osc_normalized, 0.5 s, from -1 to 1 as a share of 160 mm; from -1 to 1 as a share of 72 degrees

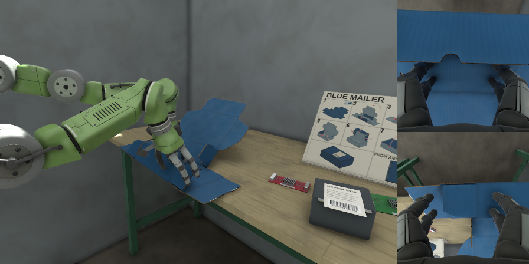R 548 -157 851, 37 1 -93, -1 100 1, 110, tips 18 -63 147, 18 63 146, -18 64 147, -18 -62 147. L 627 13 817, 3 0 -100, -1 100 0, 110, tips 18 63 147, 18 -63 147, -18 -63 147, -18 63 146. Base. Camera 169 -699 1165, 62 74 -28, 77 -64 1

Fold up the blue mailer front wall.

[-0.401, -0.010, 0.030, 0.000, 0.043, -0.004, -0.75, 0.000, 0.000, 0.000, 0.000, 0.000, 0.000, 0.000, -0.010, 0.001, 0.000, 0.000, 0.000, 0.002, 0.002, 0.001, 0.000, 0.000, 0.000, -0.72, 0.000, 0.000, 0.000, 0.000, 0.000, 0.000, 0.000, 0.000, 0.000, 0.000, 0.000, 0.000, 0.000, 0.000, 0.000]
